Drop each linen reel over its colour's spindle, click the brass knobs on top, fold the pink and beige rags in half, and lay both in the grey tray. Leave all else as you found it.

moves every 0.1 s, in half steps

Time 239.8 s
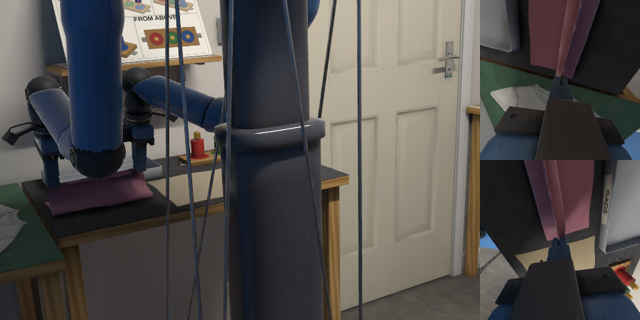C515 R430600618491598516453481586002e505559573 L382601593491598516547519414002e431563520

R474534556487500493500 L470532558487500493500
R478534547488500495500 L476532547488500495500
R484530536490500494500 L482530537491500496500
R487530530493500495500 L485530531491500496500
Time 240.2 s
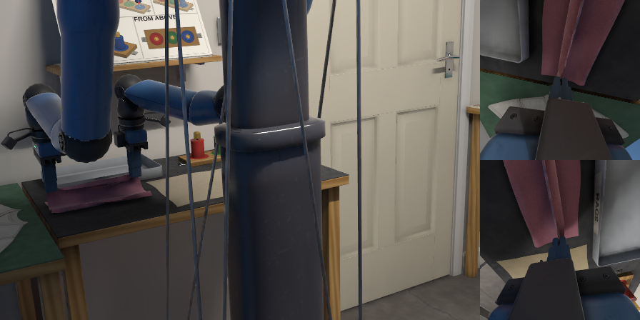C515 R425608629496600507452492588002e495553582 L377608604496600507548508412002e422559533

R487532526493500495500 L485530527491500496500
R487532523491500496500 L487530523491500496500
R491530521491500496500 L489528522493498495500
R495520512 L493518513
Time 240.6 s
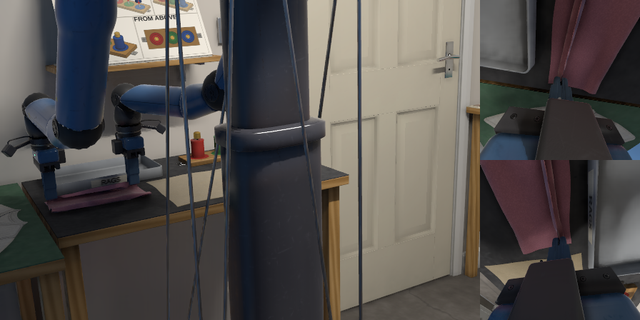C515 R423614635500600501452499588002e488546589 L374615610500600500548500412002e417554542

hold
hold
hold
hold
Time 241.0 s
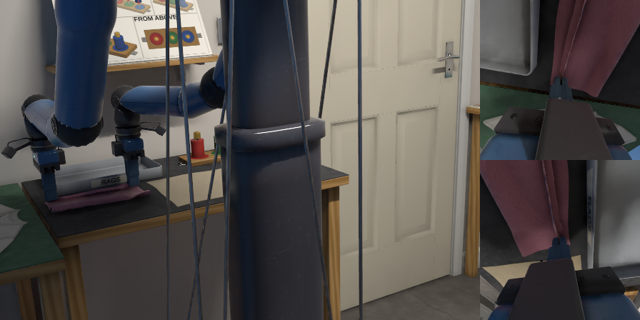C515 R422615635499600500452500588002e488545590 L374615610500600501548500412002e417554543

hold
R501500502499500498522 L500500500498500501522
hold
hold
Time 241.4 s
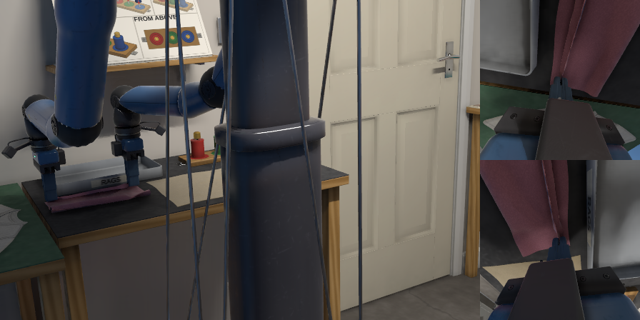C515 R422615635500600500452500588002e488545590 L374615610500600500548500412002e417554543

hold
hold
hold
R498498501501500502500 L499498503
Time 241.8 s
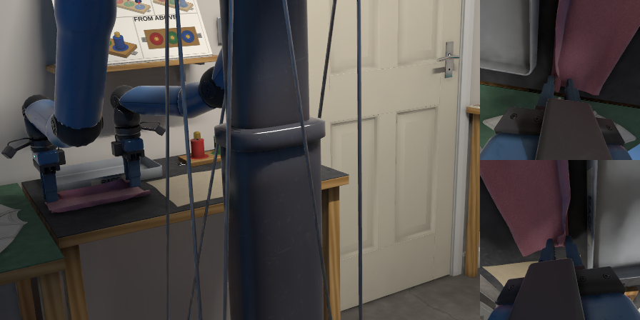C515 R422615635500600500452500588024e488545590 L374615610500600500548500412024e417554543

R494486510506500503500 L494486510505502502500
R491472516510500506500 L491470516510502506500
R496456509516500507500 L497456511516500509500
R511448499519500510500 L509448500519500510500
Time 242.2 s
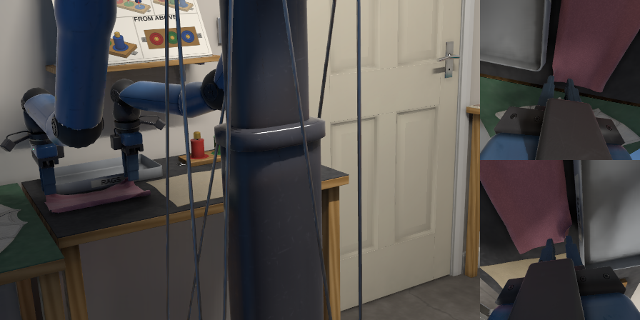C515 R421611637497600505452494588024e490547588 L372611613497600505547506412024e418555541

R542456489514500508500 L542456489516500507500
R573472483509500504500 L573472483510500506500
R592488484 L592488481
R599500485500502500500 L599498485
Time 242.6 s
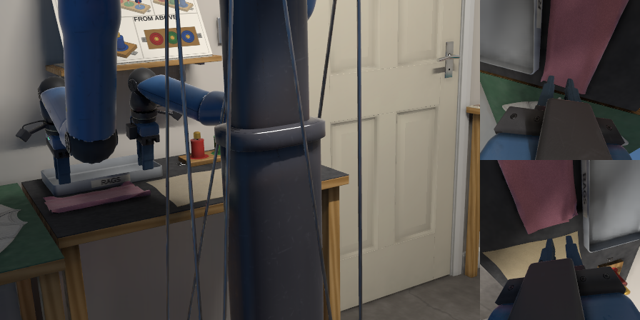C515 R432603635492598515453483586024e504557580 L383603610491598516547518413024e427560531

R601504485 L600504486
R599504485 L598504483
R598502483 L598502483
R598502483 L598502483499502498500
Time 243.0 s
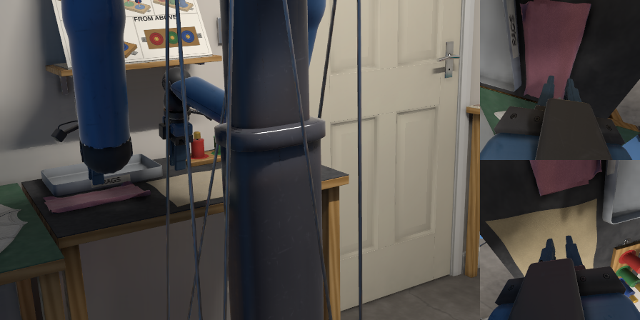C515 R456603631491598515454483587024e520563571 L408603606491598515547518413024e435563522

R601502484 L598502483
R599504485 L598502483
R597504485502502499500 L599502485
R599502485 L599504485
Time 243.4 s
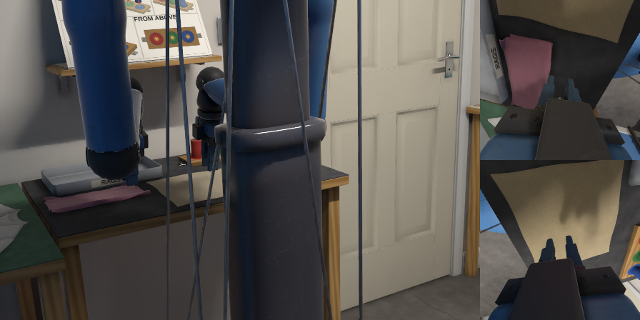C515 R479604628491598516454482587024e534565559 L430604602491598515546517413024e440564516

R598502483 L596502484
R594502485 L596502484
R588502486499502498500 L590502485500502500500
R577502487 L576502488
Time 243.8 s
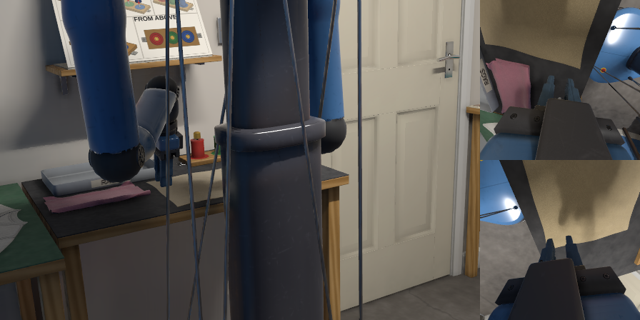C515 R500604624492598515455482587024e541564546 L451604599491598515546518413024e442565513

R552502492 L552502492
R530502497 L530500497
L513500499
R503500501
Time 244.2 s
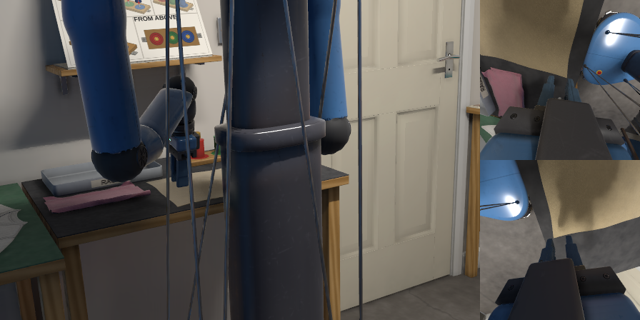C515 R508604623492598515455483588024e541563541 L459604597491598515546518413024e443565514

hold
hold
hold
R500516500494500497510 L497516499494500494510
R498534501487500493500 L496534500486500492500
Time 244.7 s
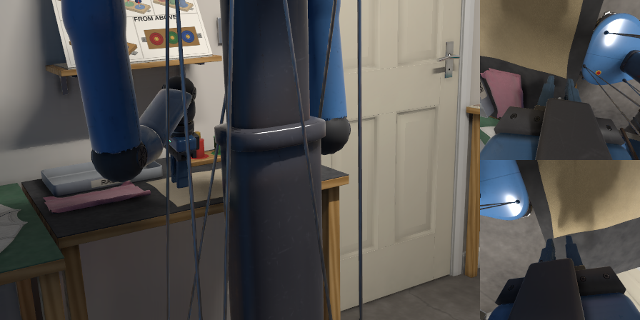C515 R508605623493599515455483588024e541563542 L459605597492599515546517413024e443565514

R498544501484500491500 L496544502484500491500
R500544500482500492500 L498544501484500491500
R500534500487500493500 L500534500487500493500
R500524500493500495500 L501524497491500496500
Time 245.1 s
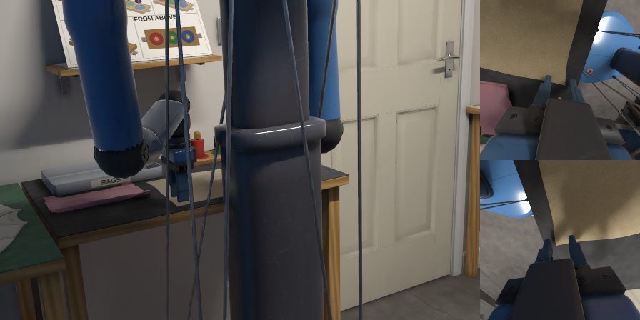C515 R507615623499600502454498589034e539564548 L458615598499600502546502411034e443564518

R501520497 L501518497
R499516498 L500516500
R500508500 L500510500
hold
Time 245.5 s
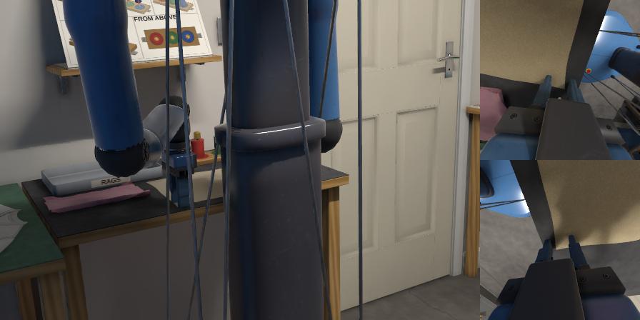C515 R508618623500600501454500589034e538565549 L458618597500600500546500411034e443564519

R500504500498500501500
hold
R500504500498500501466 L500504500500500500466
hold
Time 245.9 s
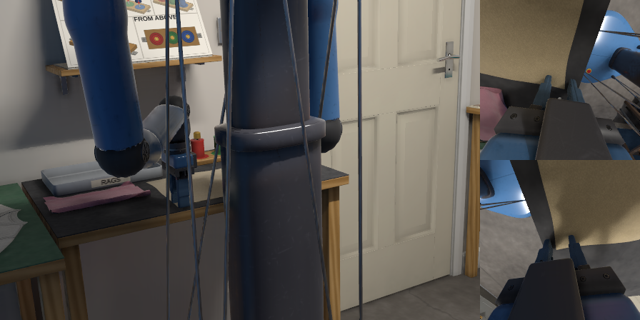C515 R508618623500600500454499589034e538565549 L458618597500600501547501411034e443564519

hold
R500504500499500498500 L501504497497502499500
hold
hold
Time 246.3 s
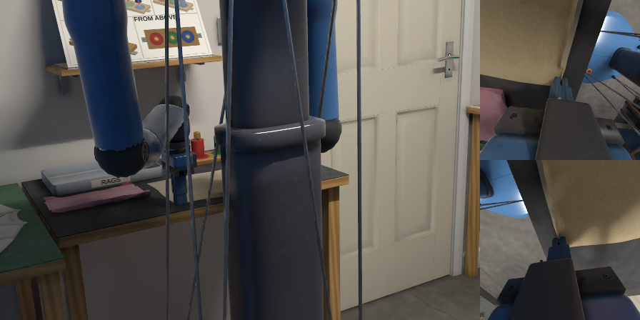C515 R507618623500600501454499589002e538565549 L458618598500600501546501411002e443564519

hold
hold
hold
R496480509506500503500 L493480508505500504500
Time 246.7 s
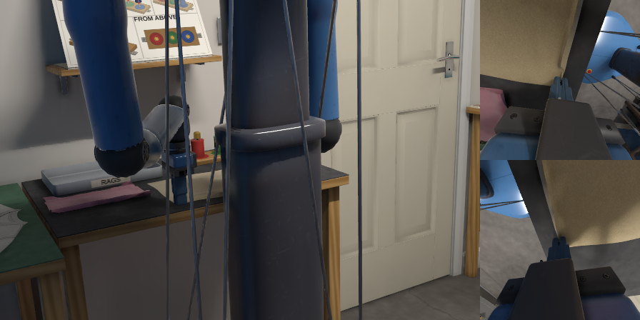C515 R507617623499600501454499589002e538565549 L458617598500600501546501411002e443564519

R489454522513500507500 L486456521514500508500
R483440535518500508500 L482442533519500510500
R479440541519500510500 L478440539519500510500
R473444551516500509500 L472444552515498510500
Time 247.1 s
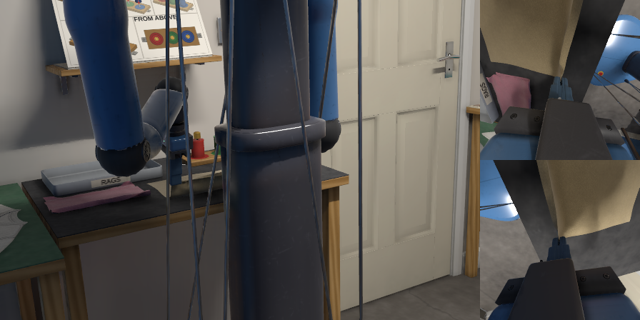C515 R503605631492599514455484588002e538565550 L454605606493599515545516412002e443564520

R468452563513500507500 L467454561511498508500
R463468570509500504500 L465468569510500506500
R463484573506500503500 L463482573
R463500570499500498500 L463500570497500499500
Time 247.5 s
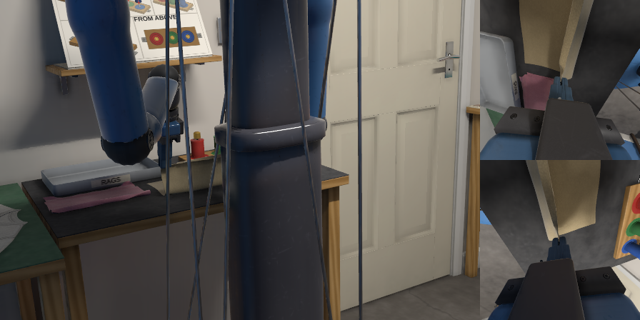C515 R496599645490597520455478587002e532565563 L447599619490598520545522413002e444561531

R467514564493500495500 L467514564491500496500
R468526559487500493500 L468526559488500495500
R471532555487500493500 L471532555487500493500
R478530547490500494500 L477532545489500492500
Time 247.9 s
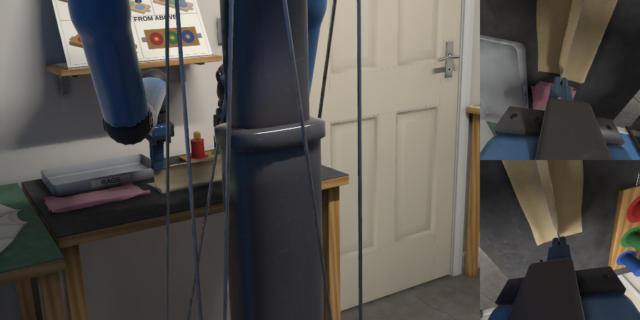C515 R489604658494599511455488588002e524562581 L440604633494599511546512412002e441555547

R481528536491500496500 L482530537493500495500
R484530529491500496500 L487532530493500495500
R487532526493500495500 L488532525491500496500
R487530523493500495500 L489532522491500496500
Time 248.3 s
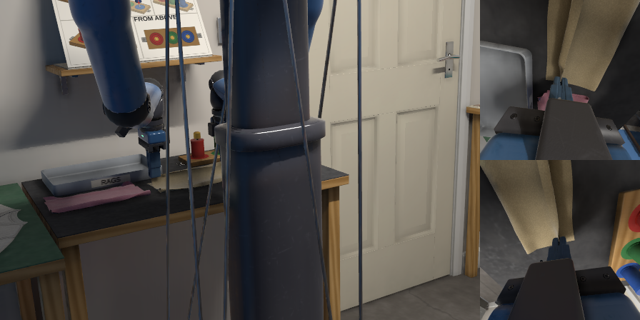C515 R485611666498600504454496589002e519558591 L436611640498600504546504411002e439548559

R490526519493500495500 L488528520493500495500
R493516513 L492516511496500497500
hold
hold
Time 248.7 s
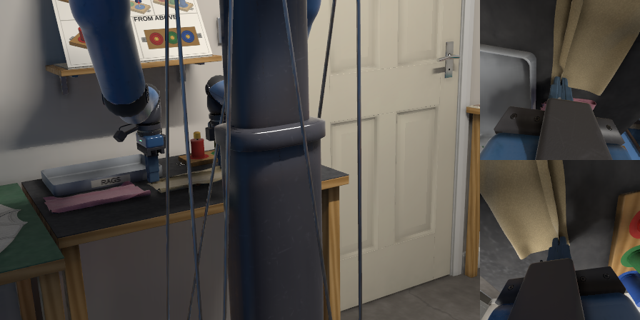C515 R483615669500600500454500589002e517555596 L435616643500600500546500411002e438543564

hold
hold
R500500500498500501500
R500500500498500501522 L499500503500500500522
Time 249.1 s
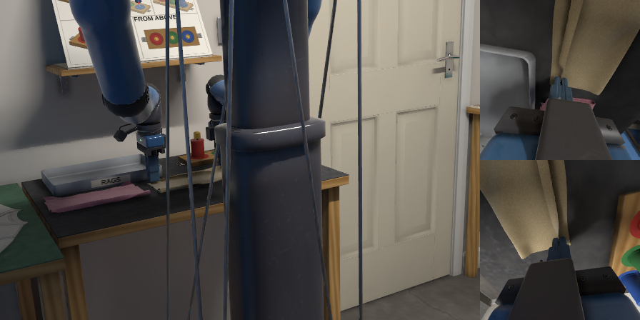C515 R483615668500600500454500589002e517555596 L435615643500600500546500411002e438544564

L500500500
hold
hold
hold
